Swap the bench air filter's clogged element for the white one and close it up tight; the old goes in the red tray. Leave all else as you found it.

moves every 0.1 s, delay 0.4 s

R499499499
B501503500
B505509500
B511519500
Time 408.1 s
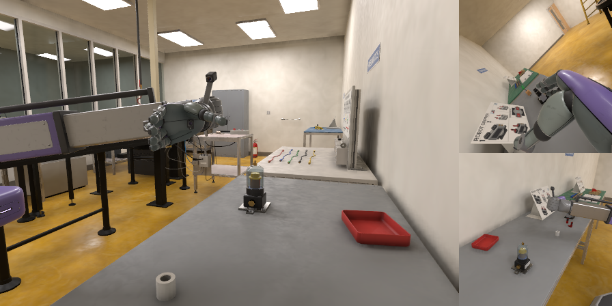C508 R484502361542515410409502458093t515490622i521603619m504605623r487605619l472601598e463501415

B517528500
B521537499
B524544499
B528550500
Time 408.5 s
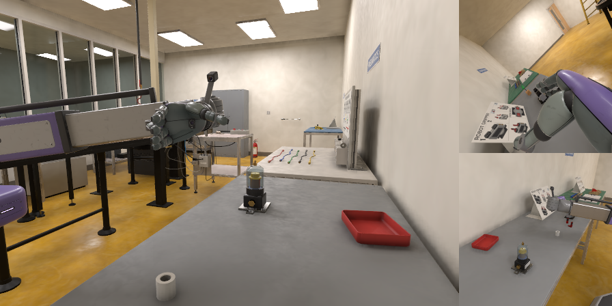C508 R486502364542515410409502458093t515490622i521603619m504605623r487605619l472601598e466501419

B531554500
B533557499
B534559499
B533558500
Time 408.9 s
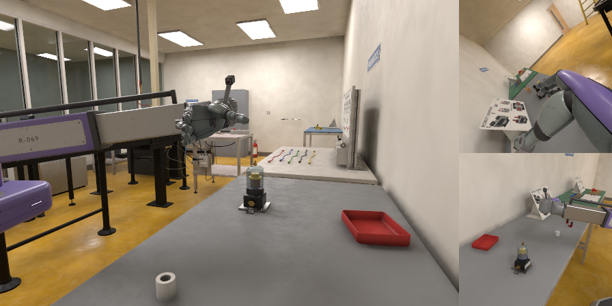C508 R498502382542515410409502458093t515490622i521603619m504605623r487605619l472601598e477501437

B531555500
B529551499
B526546499
B523541499
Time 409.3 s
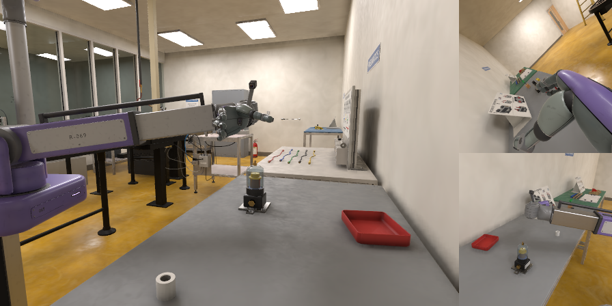C508 R514502406541515410409502458093t515490622i521603619m504605623r487605619l472601598e493501460

B519533500
B514524500
B508514500
hold
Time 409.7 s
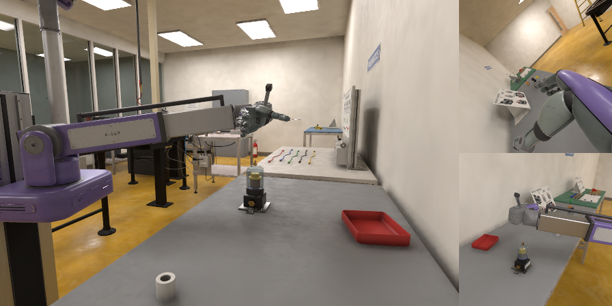C508 R527502425541515410409502459093t515490622i521603619m504605623r487605619l472601598e506501479

hold
hold
hold
hold
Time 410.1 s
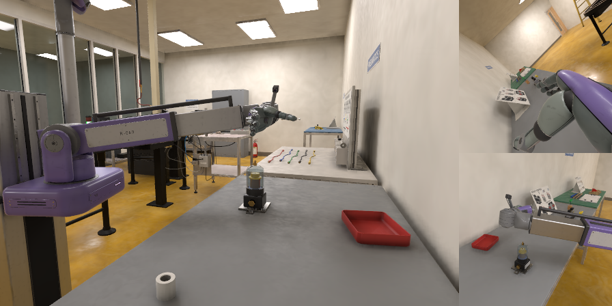C508 R531502432541515410409502459093t515490622i521603619m504605623r487605619l472601598e510501486

hold
hold
hold
Ri501500500r500490503l500497501
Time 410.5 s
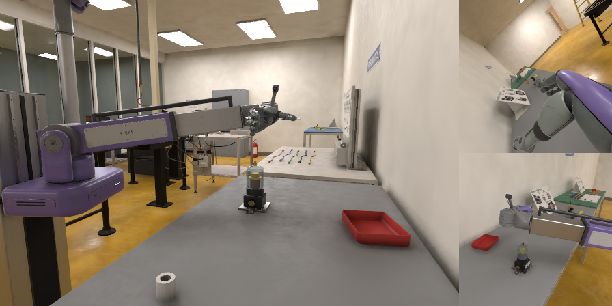C508 R531502432541515410409502459093t515490622i521603619m504605623r487605619l472601598e511501486

Ri502500500m501500500r500466500l501481506
Rm502500500r502438482l505453501
Ri502500500m502500500r503440465l509438479
Rr504459459l509451471
Rr503484472l507475471
Rl503493485
Rt500501500m500499500r500499495l502498493
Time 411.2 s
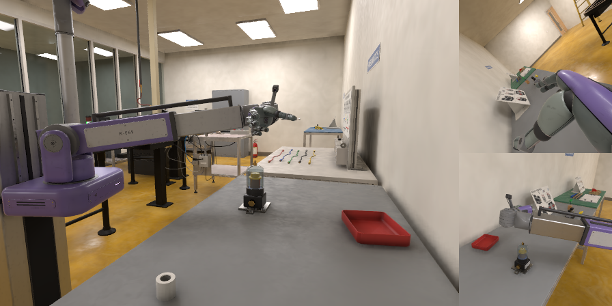C508 R531502432541515410409502459093t515490622i523603619m506605623r488547607l475558601e511501486

R500499501498498499500t500504500i500497501m500496500r500500498
R501499503496495498500t500505500i500496501m500495500l501500498
R502499505493491497500t500505500m500495500
R503499506491487496500
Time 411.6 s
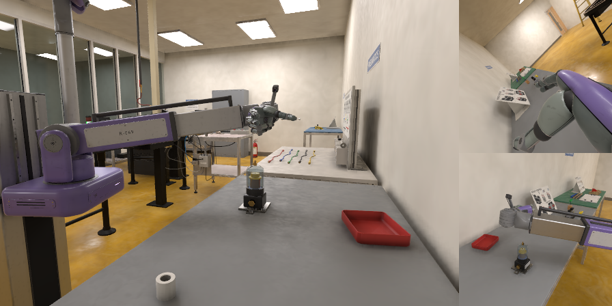C508 R531502432541515410409502459093t515490622i524603619m506605623r491531579l481533573e511501486

R503500507489485495500
R503500507489484494500i500499501
R504500507489483495500
R505500507489482495500
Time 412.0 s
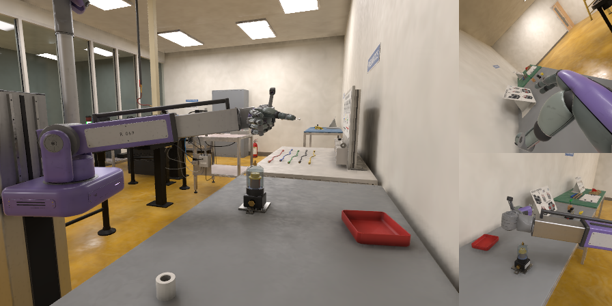C508 R533502434551506414414501449089t515496622i524599620m506600623r491531578l481532571e506505488

R504501507489482496500
R504502507490482497500
R504502506490482498500
R505502506491482498500
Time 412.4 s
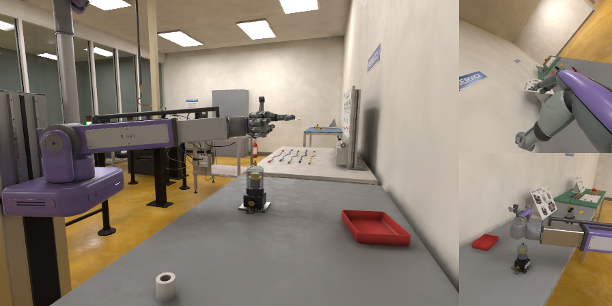C508 R535501437569489429428497431087t515496622i524598621m506599623r491531578l481532571e496513488

R505502506491481499500
R505503506492481500500
R505504505492481501500
R505503504492481501500
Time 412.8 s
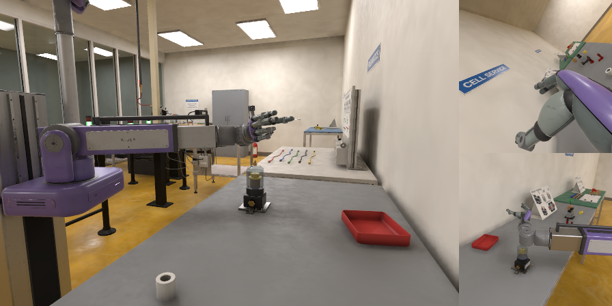C508 R538502441584478450447489416087t515496622i524598621m506599623r491531578l481532571e487520486

R505503503493480503500
R505504503494480504500
R505504502495480505500
R505503502495481506500
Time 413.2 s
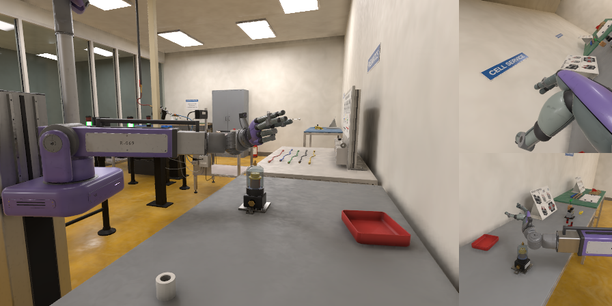C508 R541503445594474476470479407087t515496622i524598621m506599623r491531578l481532571e479525480

R504503502495482508500
R503503501496482510500
R503502501497482511500
R502501501497483512500
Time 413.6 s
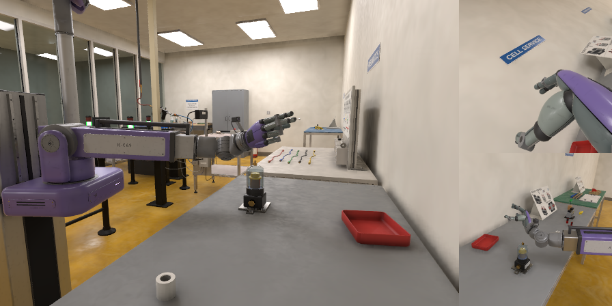C508 R544505447598480503497471404087t515496622i524598621m506599623r491531578l481532571e472526471

R501501501497485514500
R500501501498486515500
R499500503498487516500
R498500503498488517500
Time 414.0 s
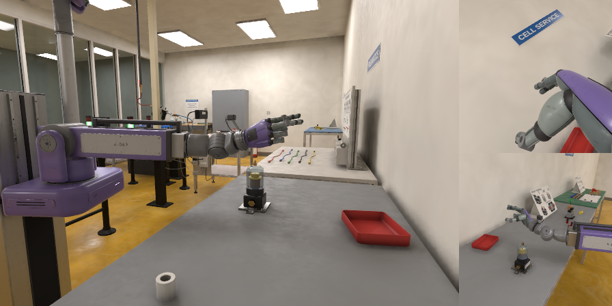C508 R546507449596494528525468409087t515496622i524598621m506599623r491531578l481532571e467522462

R496499504499490519500
R495500505499493520500
R494501506499495520500
R494501508498496520500
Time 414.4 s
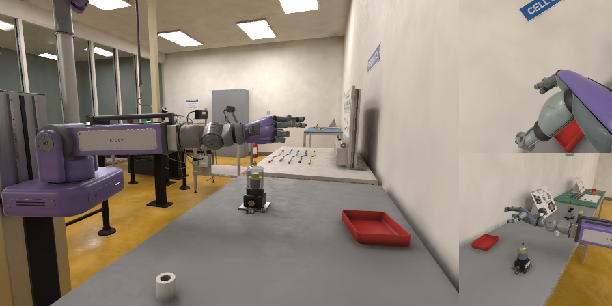C508 R546509451588515544547473416087t515496622i524598621m506599623r491531578l481532571e464514455

R493502509498498521500
R493503509498500521500
R492504509499501521500
R491504510499502521500
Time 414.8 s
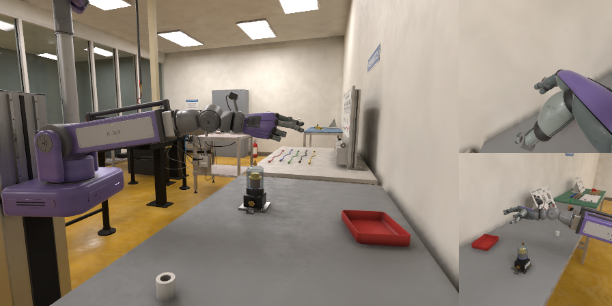C508 R543511454577538551559487420087t515496622i524598621m506599623r491531578l481532571e463503454

R491505509498504520500
R491506509497506520500
R491507509497507519500
R490507509497508519500
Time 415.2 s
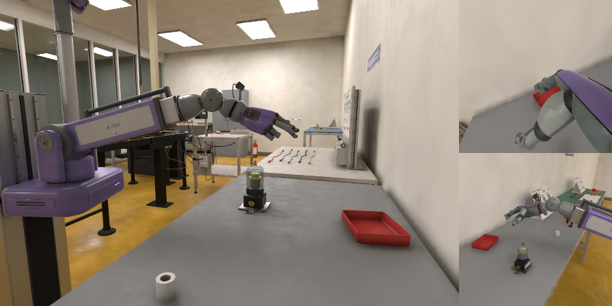C508 R540513458563560549560503420087t515496622i524598621m506599623r491531578l481532571e466492458

R490509508497509519500
R491509508497510518500
R491509507496510517500
R491509506495511517500
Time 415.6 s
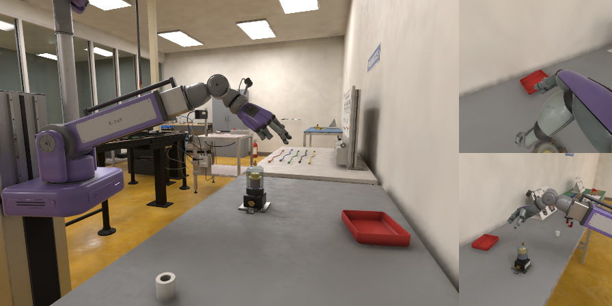C508 R536517461550576541549515414087t515496622i524598621m506599623r491531578l481532571e470485465

R491509506495511517500
R492509505495512516500
R492509505494513515500
R492509504493513515500
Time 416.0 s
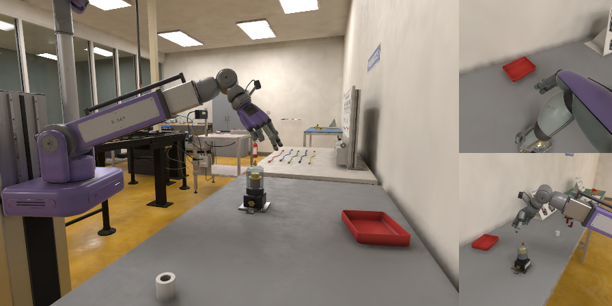C508 R531521464536588531531520407087t515496622i524598621m506599623r491531578l481532571e478481473

R492509504493513514500
R492509503492514514500
R492508503492514513500
R493507502492513512500
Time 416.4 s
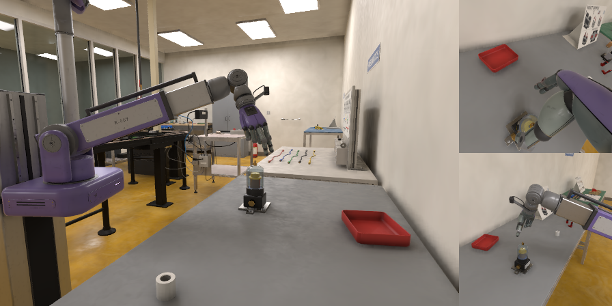C508 R528525465521596518510517402087t515496622i524598621m506599623r491531578l481532571e487481481

R494506502493511509500
R496505501495508507500
R497502500497505504500
hold
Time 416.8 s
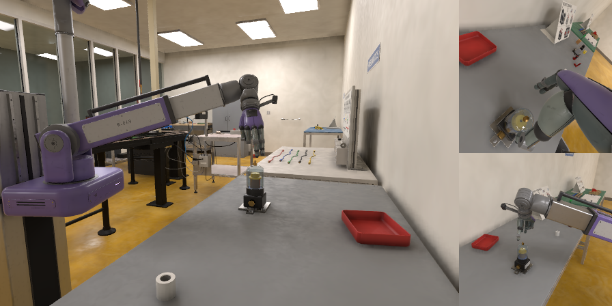C508 R524528466506600505489506401087t515496622i524598621m506599623r491531578l481532571e496483488

hold
hold
hold
hold
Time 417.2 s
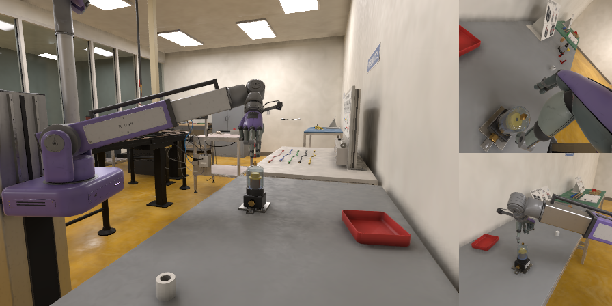C508 R523529466500600500481500402087t515496622i524598621m506599623r491531578l481532571e500485491

hold
R499499498
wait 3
R499500499
hold
Re499499500
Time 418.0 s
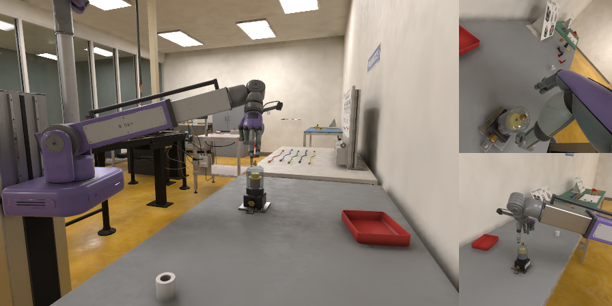C508 R523530466500600500481500402087t515496622i524598621m506599623r491531578l481532571e500485490

Re499498500
Re499498500
R499500499e499498499
Re498497500
Re499497499
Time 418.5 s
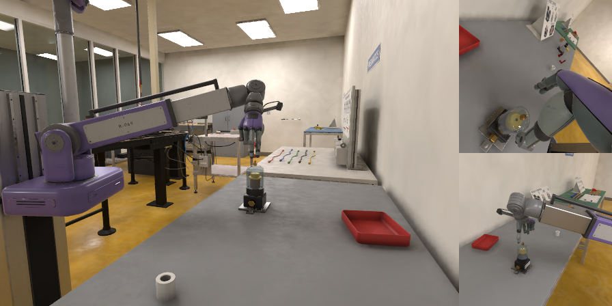C508 R523530466500600500481500402087t515496622i524598621m506599623r491531578l481532571e500485490

Re499498501
Re499496500
Re499497500
Re499497500
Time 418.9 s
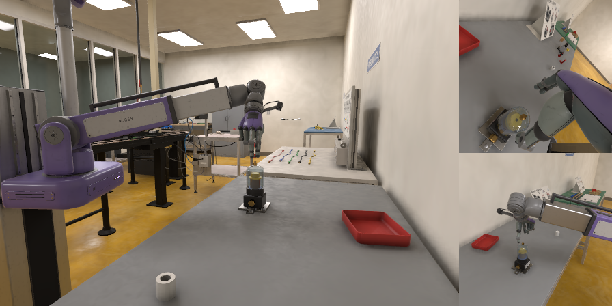C508 R523530466500600500481500402087t515496622i524598621m506599623r491531578l481532571e500485490

Re499497500
Re500497499
Re499496500
Re499496500
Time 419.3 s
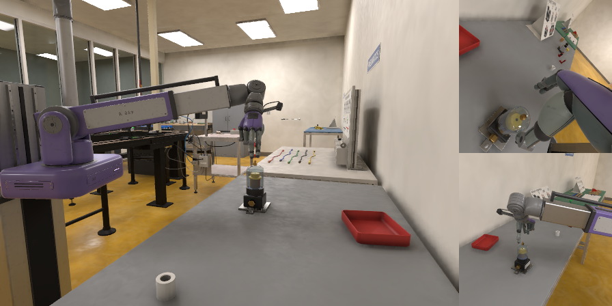C508 R523530466500600500481500402087t515496622i524598621m506599623r491531578l481532571e499483490

Re499496500
Re499496500
Re499497500
R499498500
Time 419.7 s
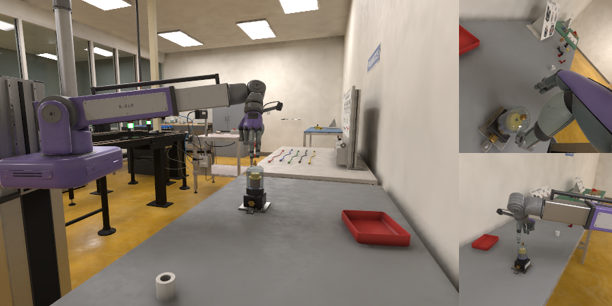C508 R523530466500600500481500402087t515496622i524598621m506599623r491531578l481532571e499482490

Re499498500
Re499498500
hold
hold
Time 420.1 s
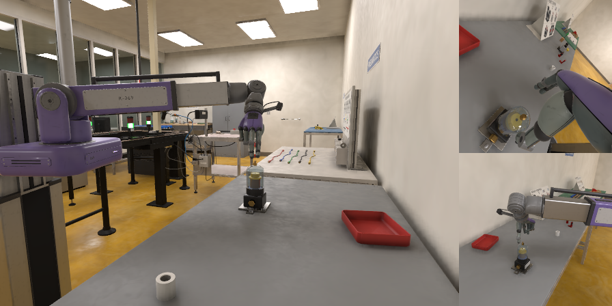C508 R523530466500600500481500402087t515496622i524598621m506599623r491531578l481532571e499481490

hold
R499501500500503500500t500501500i500498500m500498500
R499505501500506500500t500505500i500495501m500495500
R498510502500511500500i500497501
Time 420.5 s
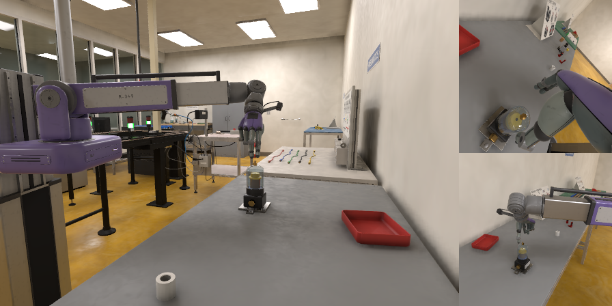C508 R523530466500600500481500402087t515496622i524598621m506599623r491531578l481532571e499481490

R498513503500514500500t500505500i500497501m500495500
R498515503500516500500t500504500i500496501m500496500
R499515503501517500500t500509500i499491501m500495500r500500498l501500499
R499515501501517500500t499500500i500499500m500499500r500500499l501500500
R499515500501517500500t500502500i500499500m500498500
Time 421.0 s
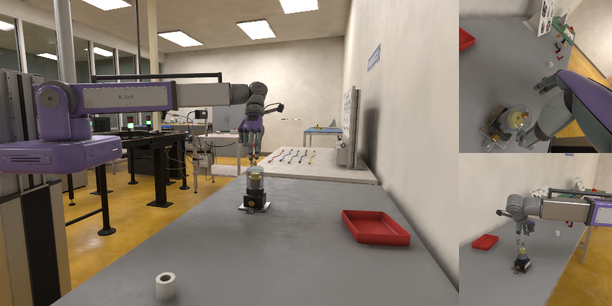C508 R522533467500600500471500404079t515500622i524595622m506595623r491531578l481532571e502484491

R499515499500516500500t500498500i500503500m500501500
R499513499500513500500i500498501m500498500
R499513499500509500500t500501500m500499500
R499513499t500507500i500494501m500496500r500499499l501500499
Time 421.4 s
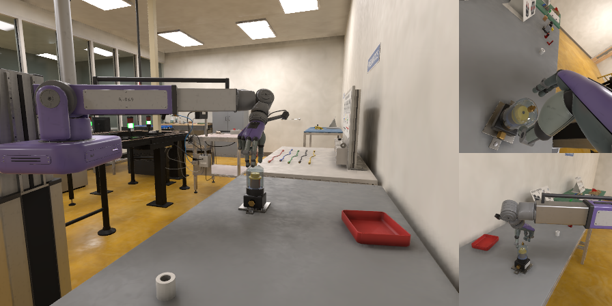C508 R522539468500600500449500414070t515505622i523589623m506591623r491532578l482532570e508489490

R499508500t500501500i501500500m500499500r500499500l500500501
Rt500507500i500499500m500496500r500500499l501500500
R499499499t500498500i500502500m500501500r500500501l500500501
R499499499t500501500i499500500m500497500
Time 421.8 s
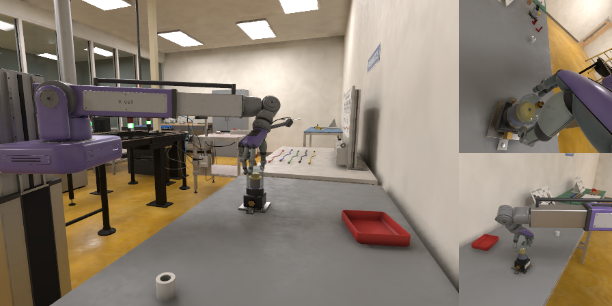C508 R522545468500600500436500423069t515505622i524588623m506590623r491532578l482532570e512494489

Rt500503500i500496500m500495500
Rt500508500i500492500m500492500
Rt500509500i500490500m500495500r500500499
Rt500501500i500498500m500495500
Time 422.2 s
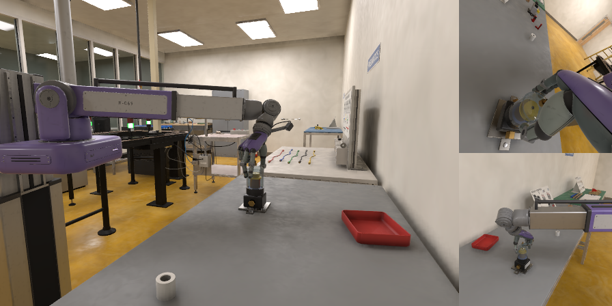C508 R522547468500600500436500423064t515509622i524588623m506587623r491531578l481532570e512495489

Rt500504499i500499500m500496499
Rt502523495i499490500m500487497r500499497l501500497
Rt504540487i498480498m500479494r500499496l502499496
Rt505544484i498477497m500476493r500499496
Rt505545482i498475496m500474492r500499496l502500496
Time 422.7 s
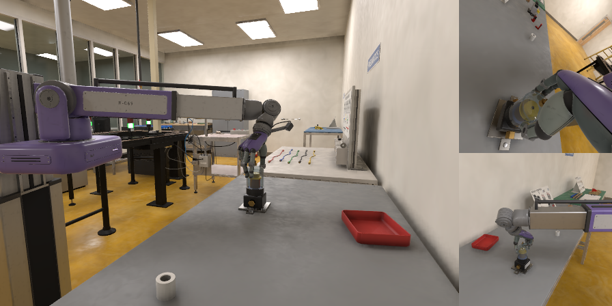C508 R522547468500600500436500423054t515513622i524582623m506581623r491531578l481532571e512495489

R499499499500501500500t505545482r500499496l502500496
Rr500499496
Rr500499496l501499496
R500499499500499500500t504539486i498479497m499477493r500499496l500499496
R500499499500494500500t504533489i498483498m499481495r500499496
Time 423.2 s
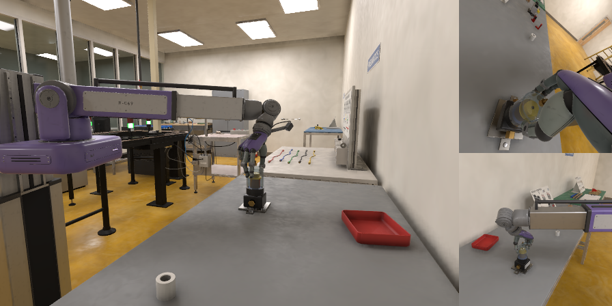C508 R522547469500600500436500423050t515515622i524580623m506579623r492530574l483531565e512495489

R500499499500488500500t503528492i498486498m499484496r500499496l500500497
R500499499500480500500t502524494i499488499m500486497r500499496
R500499498499473500500t499521495i499489499m500487497r500500496l500501498
R500499498499460500500t496519496m501488498
